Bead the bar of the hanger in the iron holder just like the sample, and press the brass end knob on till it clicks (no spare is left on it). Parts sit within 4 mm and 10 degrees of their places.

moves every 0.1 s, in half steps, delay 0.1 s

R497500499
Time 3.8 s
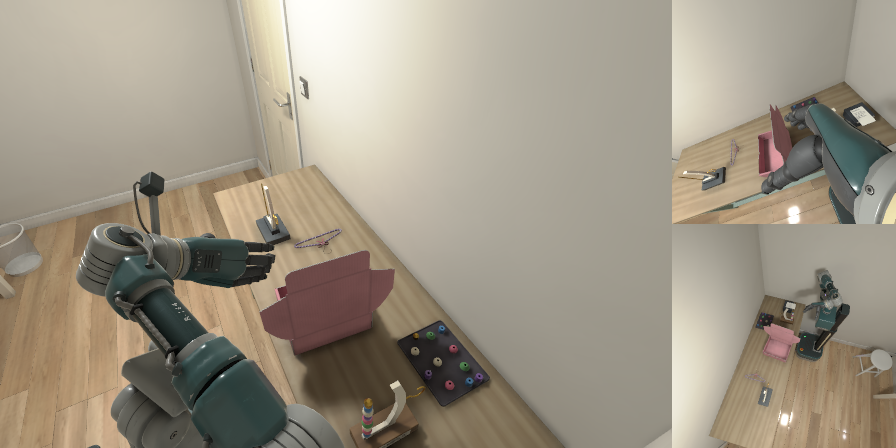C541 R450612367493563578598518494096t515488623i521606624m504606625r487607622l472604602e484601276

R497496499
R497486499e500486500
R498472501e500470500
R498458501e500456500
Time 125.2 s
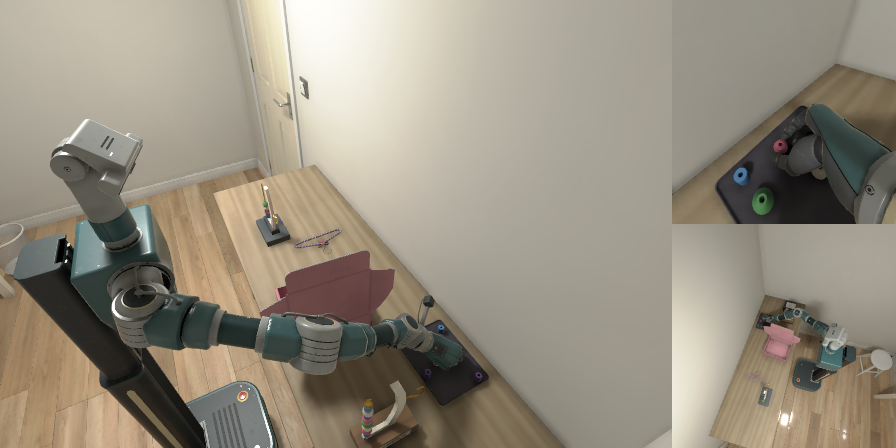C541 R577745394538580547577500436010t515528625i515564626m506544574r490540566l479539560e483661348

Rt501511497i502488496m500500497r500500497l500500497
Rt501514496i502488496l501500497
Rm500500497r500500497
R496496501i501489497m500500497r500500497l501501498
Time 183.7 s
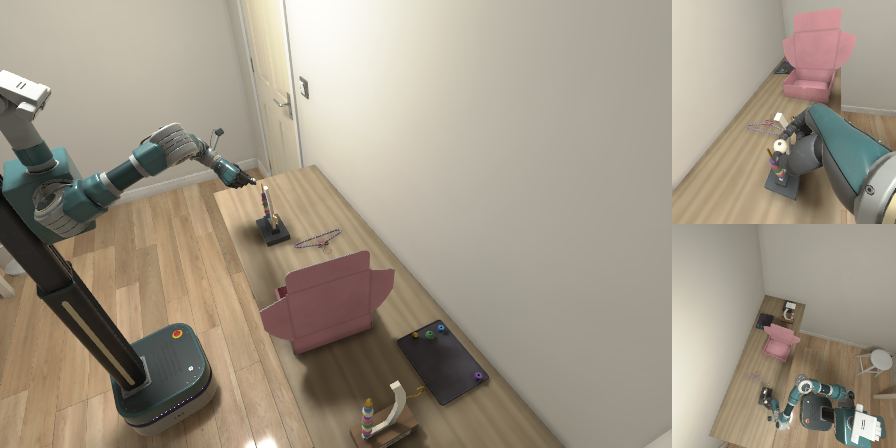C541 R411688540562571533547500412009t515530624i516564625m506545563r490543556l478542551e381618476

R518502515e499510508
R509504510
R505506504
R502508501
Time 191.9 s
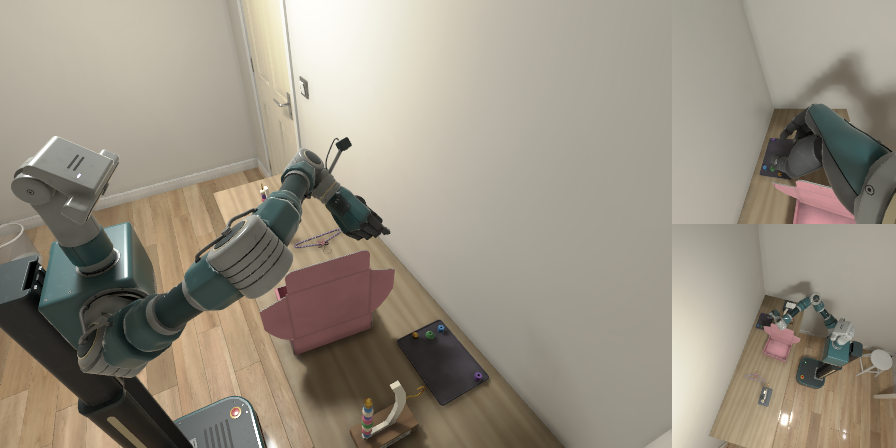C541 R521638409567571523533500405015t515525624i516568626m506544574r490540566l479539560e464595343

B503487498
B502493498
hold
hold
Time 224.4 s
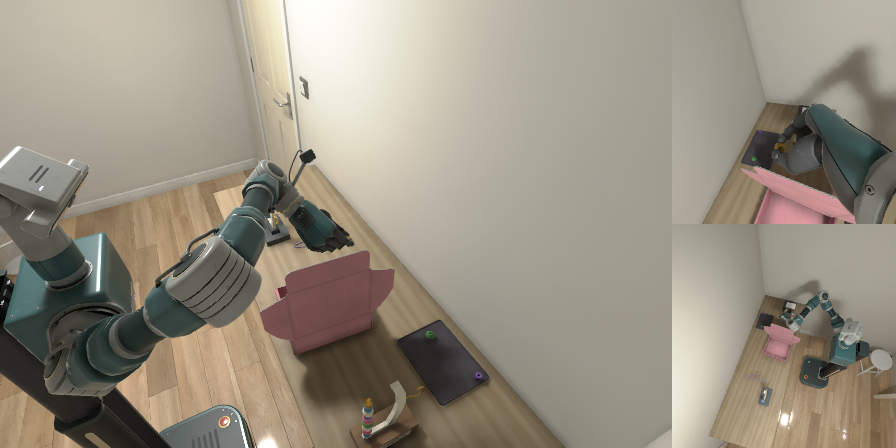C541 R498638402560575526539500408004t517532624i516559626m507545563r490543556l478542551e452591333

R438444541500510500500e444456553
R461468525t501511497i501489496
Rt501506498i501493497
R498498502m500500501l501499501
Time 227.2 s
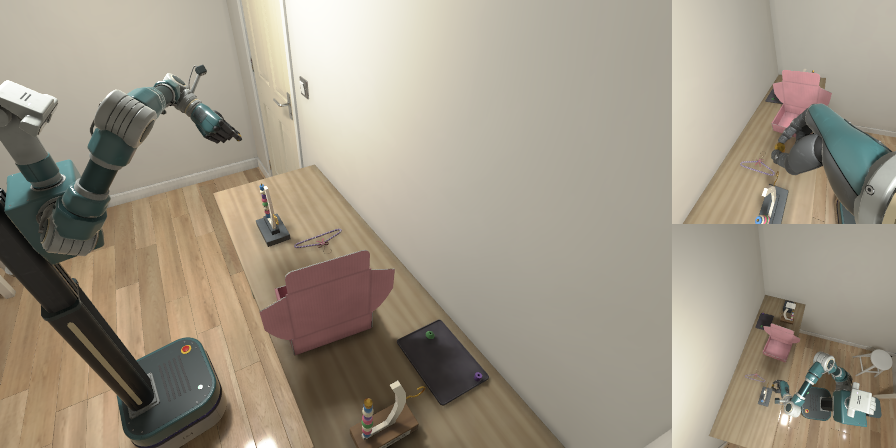C541 R414627512558576529545500411005t518532624i516559626m507545563r490543557l478541551e378581440

B495541508
Rt499508498 B496534507
B496527506
B497519504
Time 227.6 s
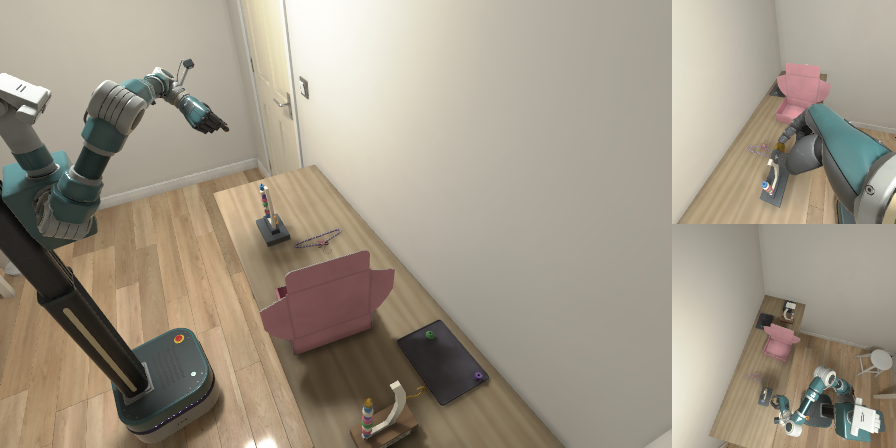C541 R400628528558576531547500412005t518532624i516559626m507545563r490543557l478541551e367581456

B498510502
hold
hold
hold
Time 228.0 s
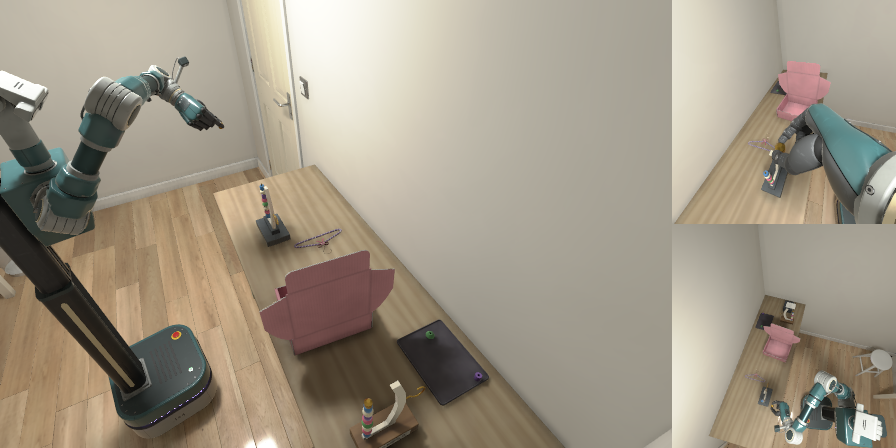C541 R396627533557576531548500412005t517532624i516559626m507545563r490543557l478541551e363581460

hold
hold
hold
hold
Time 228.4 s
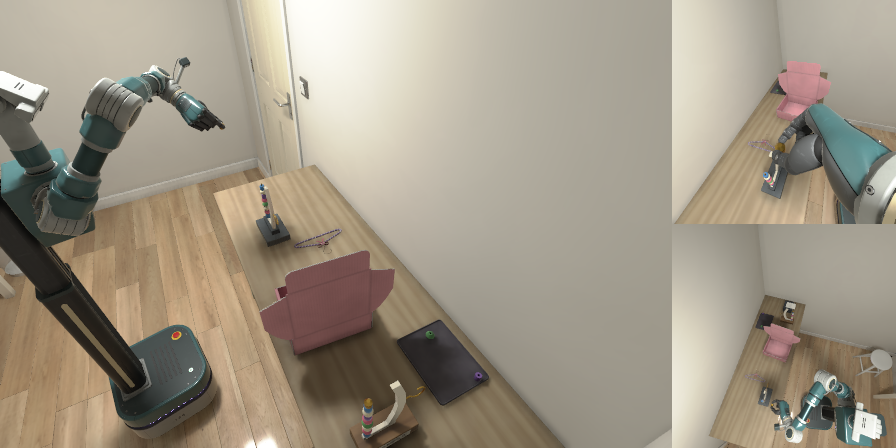C541 R397628532557576531548500412005t517532624i516559626m507545563r490543557l478541551e363581460

hold
R503530503
R509564505
R515598510t501508498
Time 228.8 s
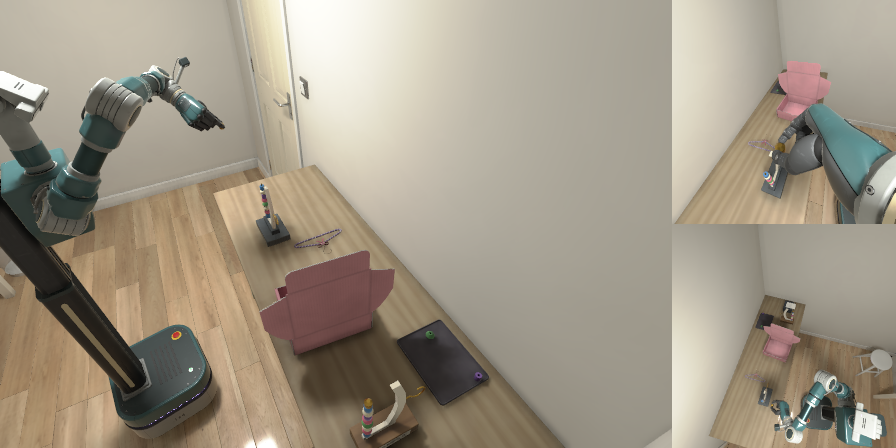C541 R397629532557576531548500412005t517532624i516559626m507545563r490543557l478541551e363581460

R517610511
R517618511
R516618508i501491497
R516616508r500500499e524552539
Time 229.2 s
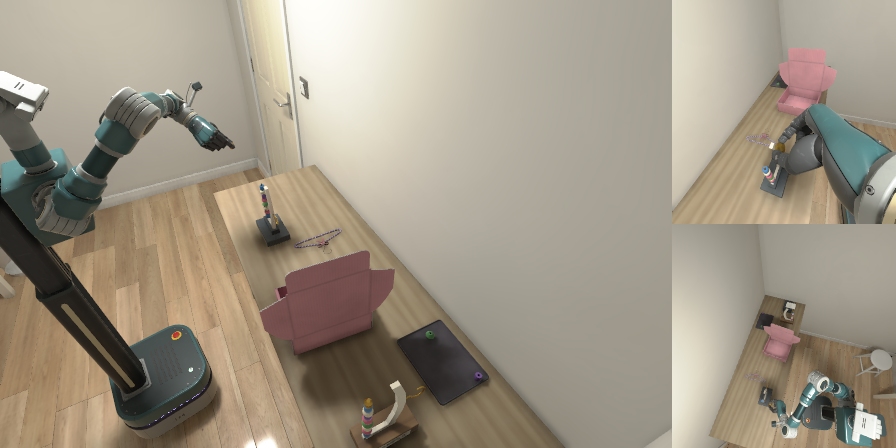C541 R401650534557576531548500412005t517532624i516559626m507545563r490543557l478541551e370590466

R518616509t501509498i501490497e531568537
R517614511501500498500t501511497i502488496e539582534
R518610509t501510498i501490497m500500499e543592527
R515588506t501511497i502488496e536582518
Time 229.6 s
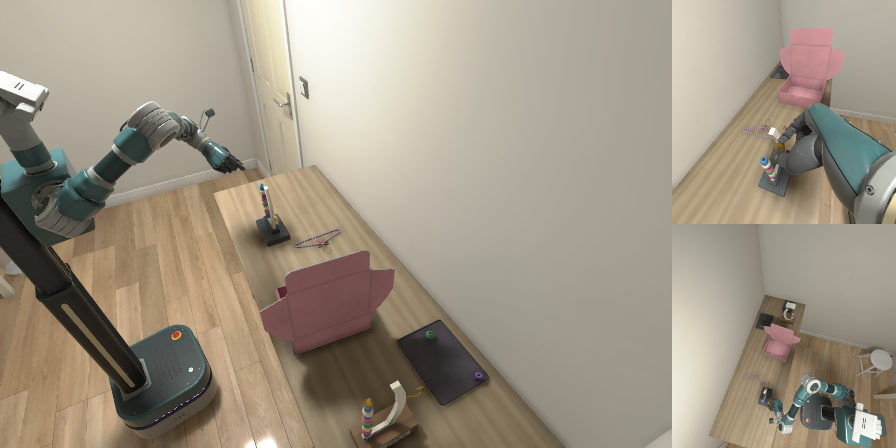C541 R406676537558575531547500412005t517532624i516559625m507545563r490543556l478541551e378607474

R507562503t501513496i502487495e524560511
R501532503t501511497i502488496l500501499
R497510501t500508498i501492498
Rm500500501
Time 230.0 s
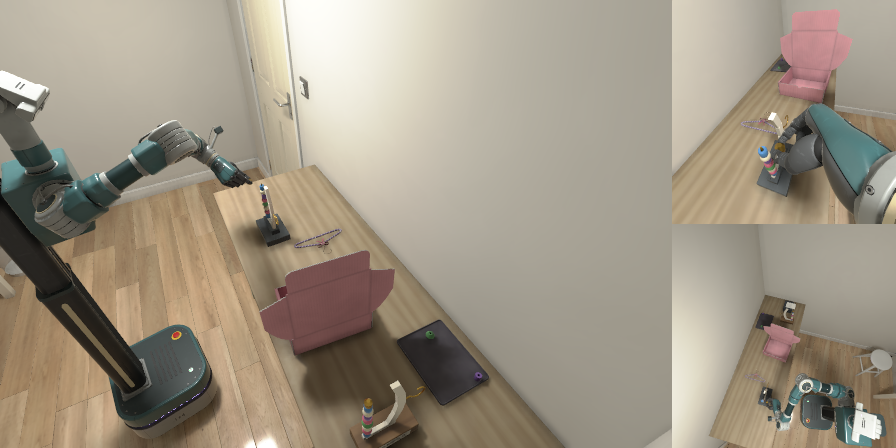C541 R408688537558575531547500412005t517532624i516559625m507545562r490543556l478541551e381615475

Rl500500501
Rt500507498
Ri501492497r500500501l501499501
Rt501506498m500500501
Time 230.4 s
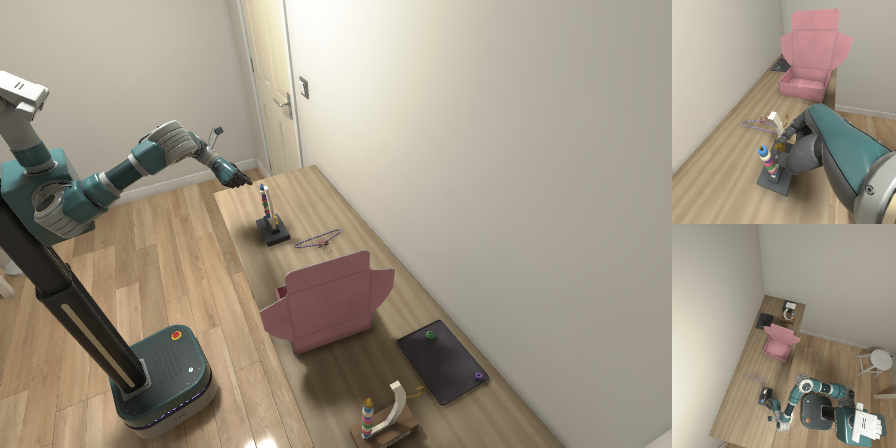C541 R408688537558575532548500412005t517532624i516559626m507545563r490543556l478542551e381615475

R498498499i501493498r500499501l501499501
Rt501508498i501493498
Ri501492498
R497500501t500508498
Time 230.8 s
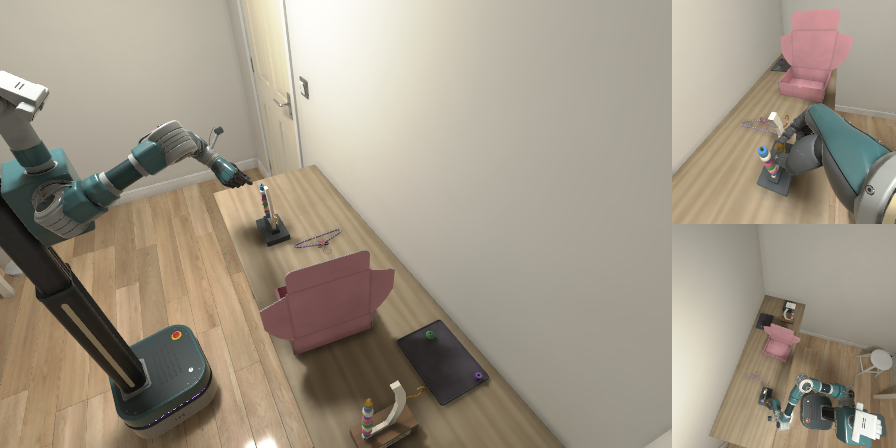C541 R408688537558575532548500412005t518531624i516559626m507545564r490542557l479541552e381615475

hold
hold
R508498507496500499500
R520498516493500497500
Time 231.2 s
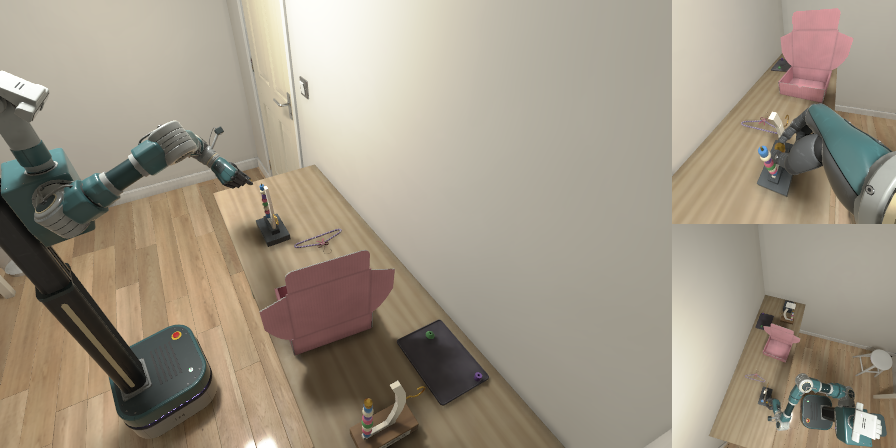C541 R408688537558575532548500412005t517532624i516559626m507545564r490542557l479541552e381615475

R526500521491500497500
R526502522493500497500
R523502517494500498500
R519502513e504522508
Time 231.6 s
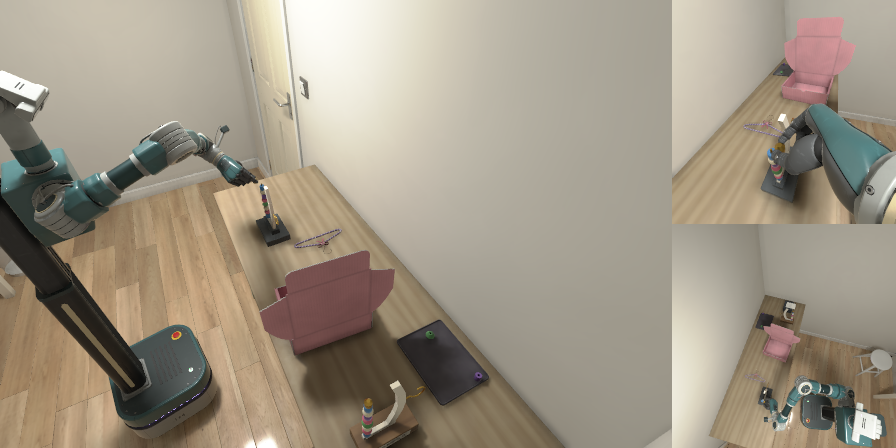C541 R413688541559576528547495412005t517532624i516559626m507545564r490542557l479541552e380617479

R511504506e509524499
R506506500e510522495
R503506499e507516498
R500506500
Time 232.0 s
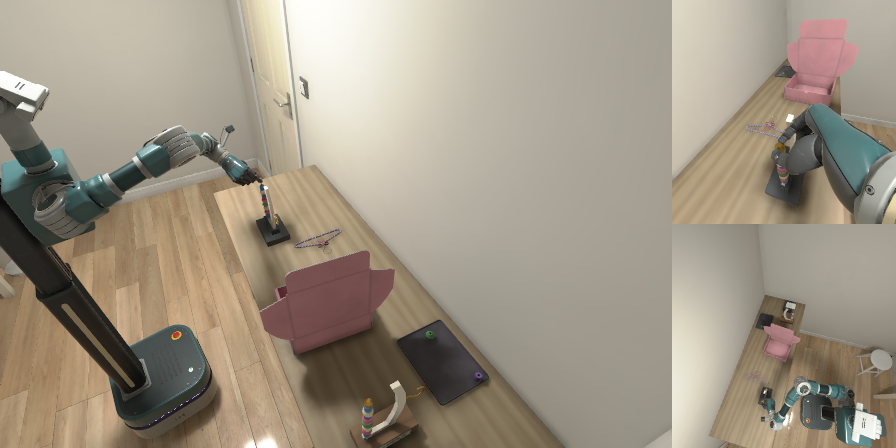C541 R416689542559576527547494412005t517532624i516559626m507545564r490542557l479541552e381620479

R500508500
R502508501
R500506500
R498502499
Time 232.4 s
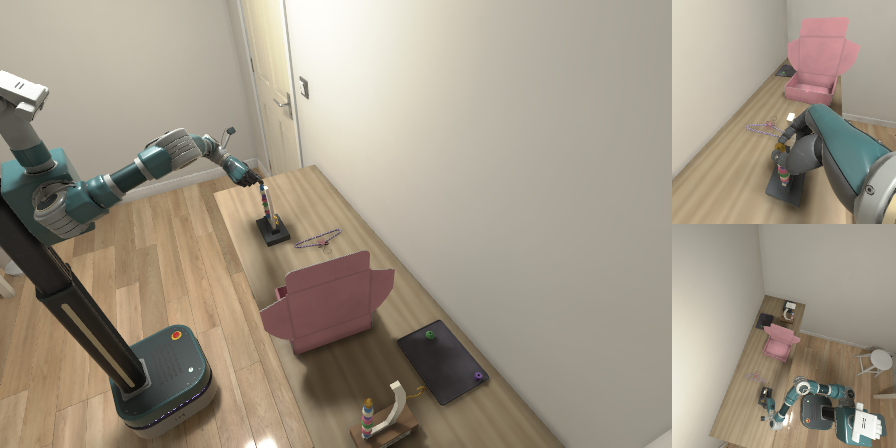C541 R417691542559576527547494412005t517532624i516559626m507545564r490542557l479541552e381622479

hold
hold
R496500500
R496502500t500509498i502490496
Rt501514496i503485494
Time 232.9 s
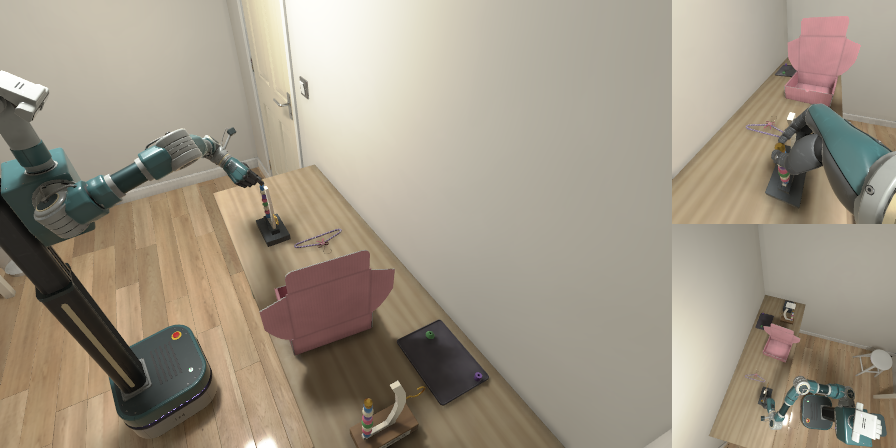C541 R417691542559576527547494412005t517532624i516559626m507545564r490542557l479541552e381622479

Rt501516495i503483493r500501499l500501499
R496500500t501517495m500500499
hold
hold
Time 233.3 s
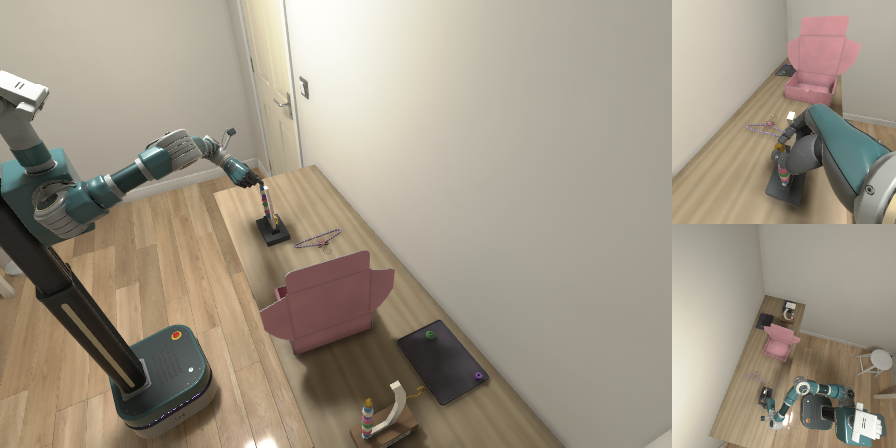C541 R417692542559576527547494412005t517531624i516558625m507545564r490543557l478542552e381622479

hold
R496502500
R496504500
R497506501
R498508499
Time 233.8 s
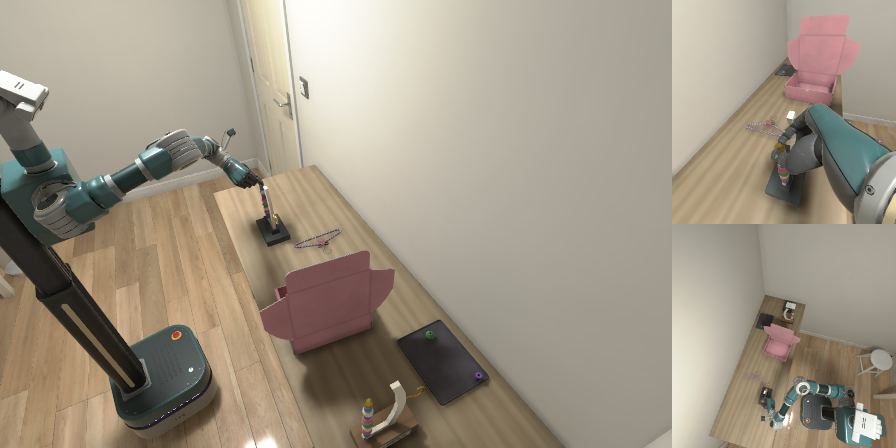C541 R417692542559576527547494412005t518532625i516558625m507545563r490543557l478542551e381623479

R498510499t500520493i503481492
R496512500t500523491i504478490
R497514501t500526489i505475488
R497516501t500529488i506472486
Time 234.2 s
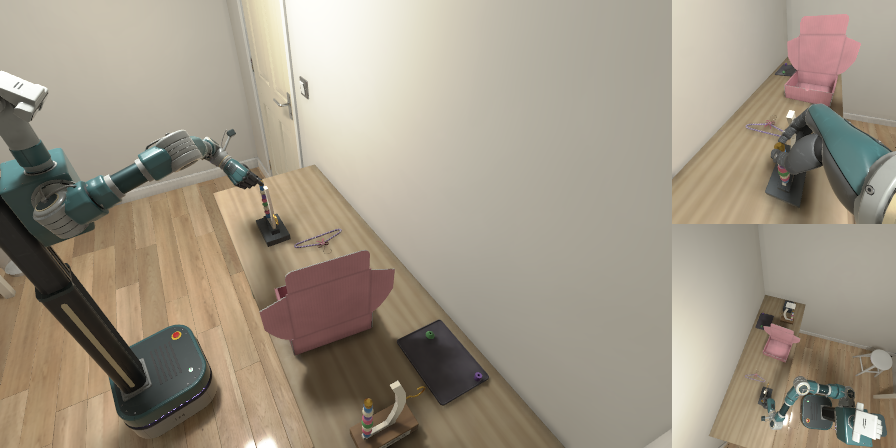C541 R417693542560576527547494412004t519532624i516558625m507545563r490543557l478542551e381623480

R497514501t500531486i506468483
Rt500533485i507467482r500500499
hold
hold
R496516500
R496518500
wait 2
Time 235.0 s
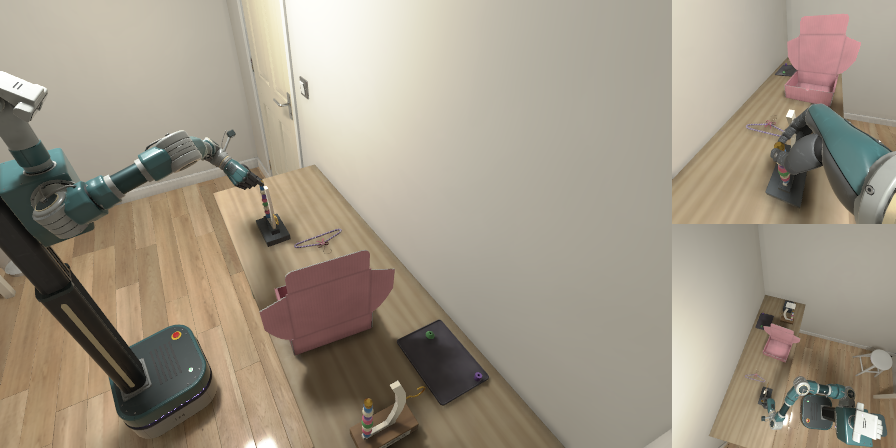C541 R417693542560575527547494412003t520533624i516558625m507545563r490543556l478542551e381624480

R497510501
R497504501
R496498500
R496494500
R496492500
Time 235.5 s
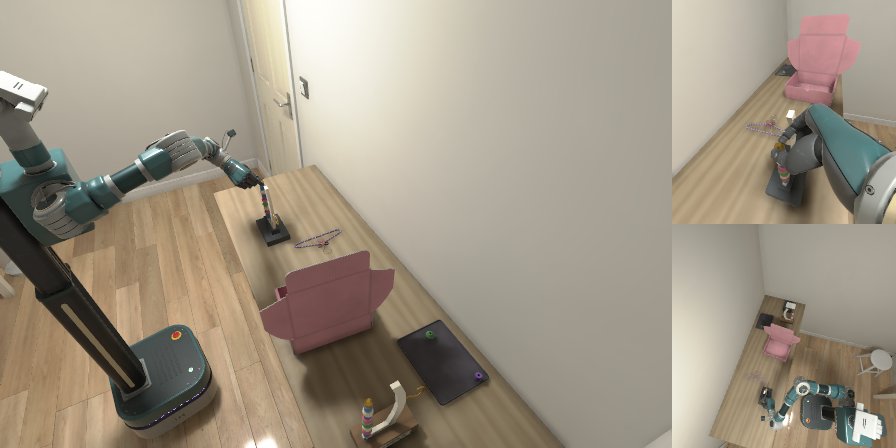C541 R417693542560576527547494412003t519533624i516558625m507545563r490543556l478542551e381623480

R496492500t501531486i506471485
Rt500523491i504478490m500501499r499501499l500500499
R496494499t499518494i503483494
Rt499516495i502485494
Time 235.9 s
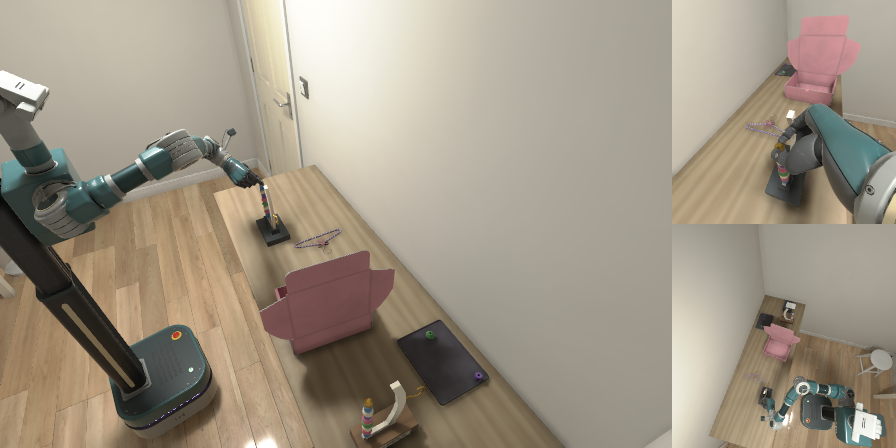C541 R417692542559576527547494412004t519533624i516558625m507545563r490543556l478542551e381623479

Rt499518494i502482493
Rt500516495i503483494
Rt500515495i502485494
R496502500t500512496i502488496
R496504500t500510497i502490497
R496504500t500505499i501495499
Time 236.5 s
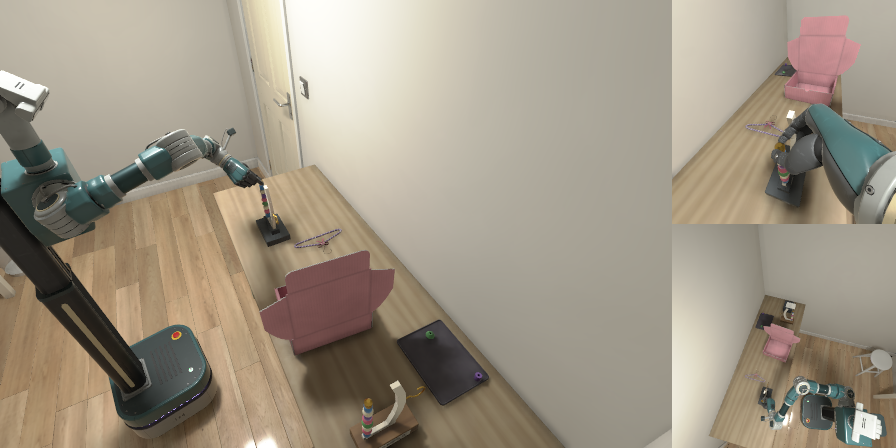C541 R417692542559576527547494412005t518532624i516559625m507546562r489544555l478542550e381623479

R497502501t500500501i500499500
Rt500499500i500501500
Rt500499500i500501500
Rt500498499i500502499
Rt499496499i499504499
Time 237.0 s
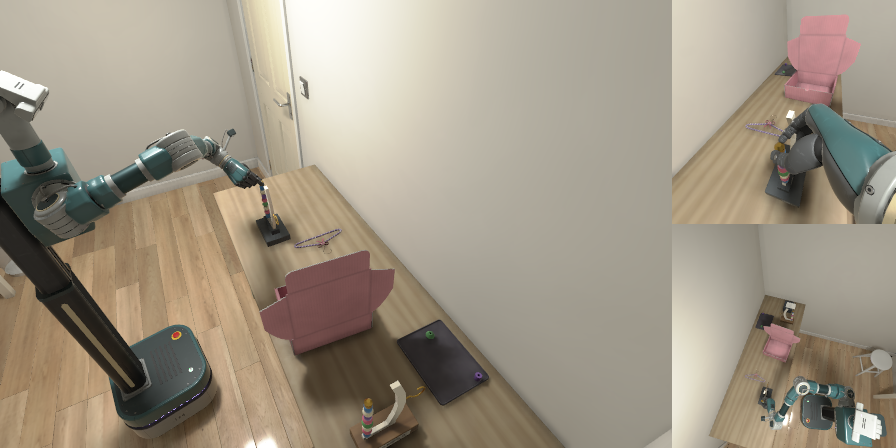C541 R417692542559576527547494412008t518530625i516561626m507546562r489544555l478542550e381623480

Rt498493499i499510499m500499505r500498504l501498502
Rt498495500i499508500m500498507r501496505l501498505
Rt498497500i500504500m500497506r500498505
Rm499499507l500499506
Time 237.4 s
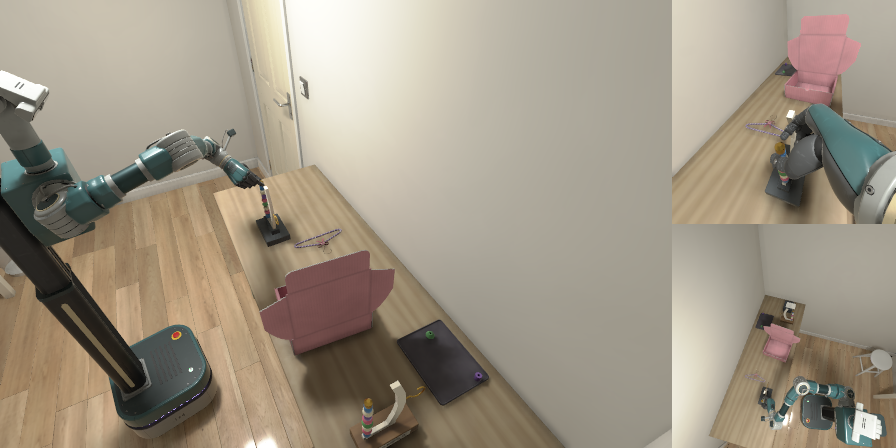C541 R417693542559576527548494412017t517525624i515569625m507544566r490541558l478540552e381623480

Rr500501504
Rm499500502l501500504
Rm500501502r500501503l501500502
R496500499r500500502
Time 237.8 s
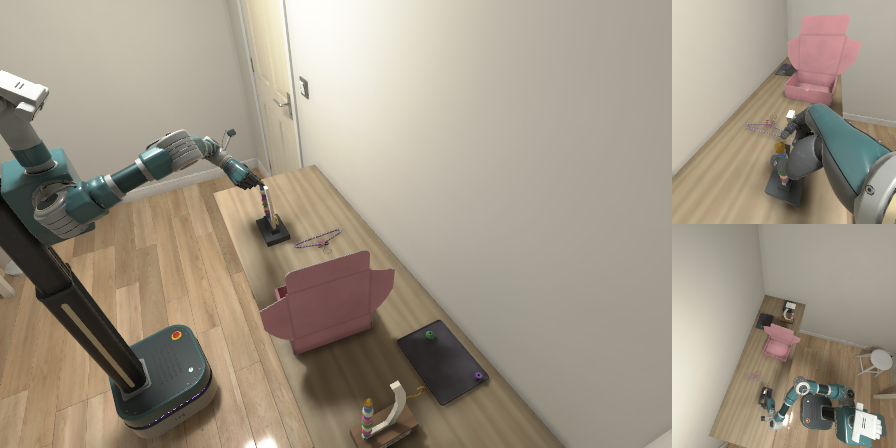C541 R417693542559576527548494412017t516524624i515569625m506543572r490541564l479539559e381623480

R480496490
R458490480t499498500i500502500m500500501
R445480471t499492500i500508500r500499501
R445472469t500491500i500510500
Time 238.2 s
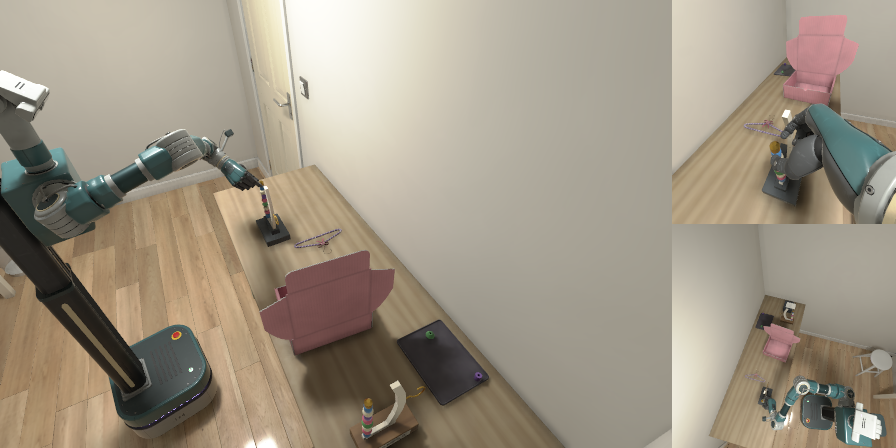C541 R414692541559576527548494412018t516524624i515570625m506544574r490541565l479539559e382622479

R454458468t500493500
R462442469i500503500
R469436467
R474436473
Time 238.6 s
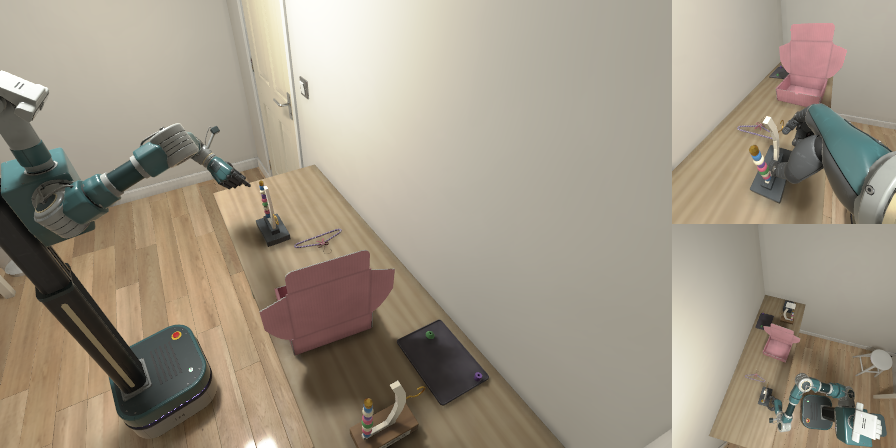C541 R404682533559576527548494412031t515515624i515579625m506543574r490540566l479539559e382613472

R484456481
R492478493
hold
hold
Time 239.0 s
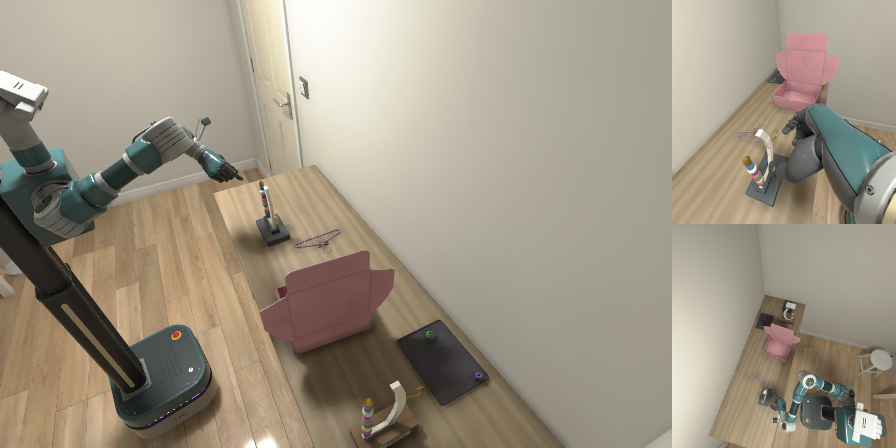C541 R401675530559576527548494412031t515515624i515579625m506543574r490540566l479539559e382609469

hold
hold
hold
hold
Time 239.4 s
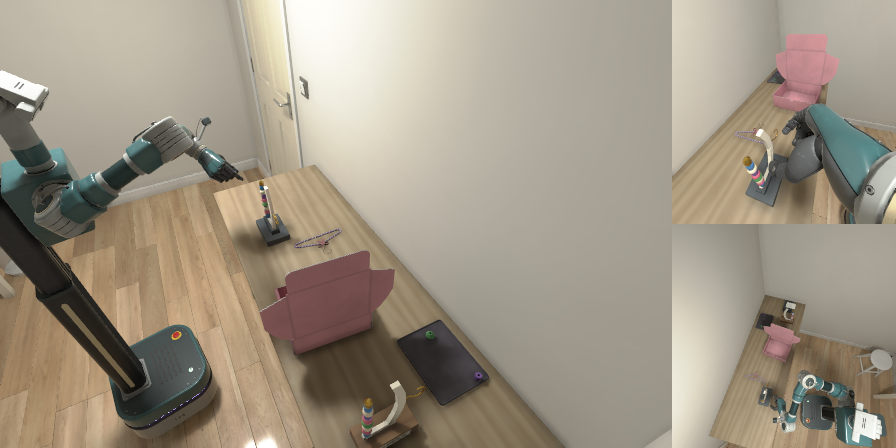C541 R402675530559576527548494412031t515515624i515579625m506543574r490540566l479539559e382609469

hold
hold
hold
hold
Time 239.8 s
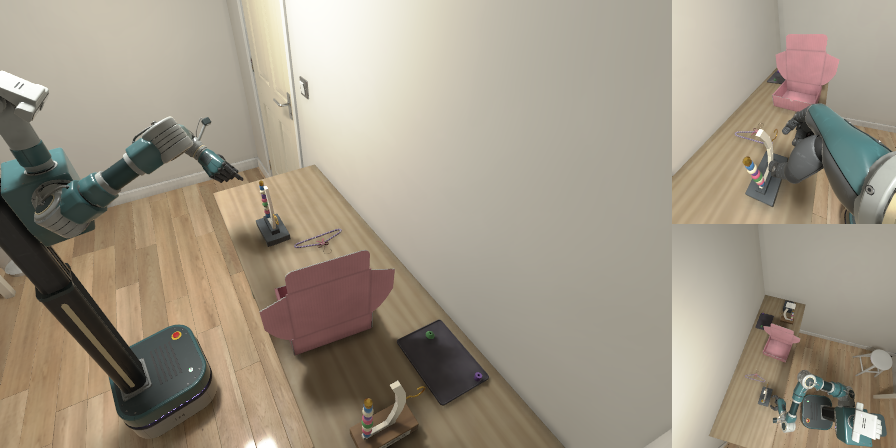C541 R402675530559576527548494412031t515515624i515579625m506543574r490540566l479539559e382609469

done
